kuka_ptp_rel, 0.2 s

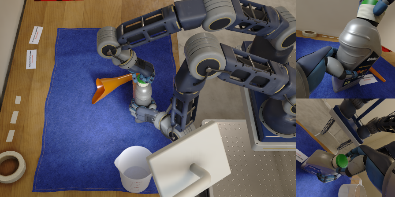R joints -25 53 -18 63 -156 -104 11, 683 29 242, -1 1 -100, -100 8 1, 23, tips 11 15 104, 12 64 106, 5 38 52, -9 37 46. L joints -2 58 -12 123 -50 -79 81, 679 28 107, 10 -90 -43, -99 -11 0, 53, tips 12 -7 105, 17 -73 105, 2 -73 105, -11 -73 102. Torso joints 554. Camera 732 769 1250, -5 -55 -83, -100 2 5

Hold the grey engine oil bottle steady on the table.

R: GRIP(31.6)
R: SET_thumb({thumb_x 0.5, thumb_y -8.6, thumb_z -0.6})
R: SET_index({index_x 0.0, index_y 6.7, index_z -0.5})
R: SET_middle({middle_x 0.0, middle_y 0.0, middle_z 1.9})
R: SET_ring({ring_x 0.0, ring_y -1.0, ring_z 1.1})
L: GRIP(38.3)
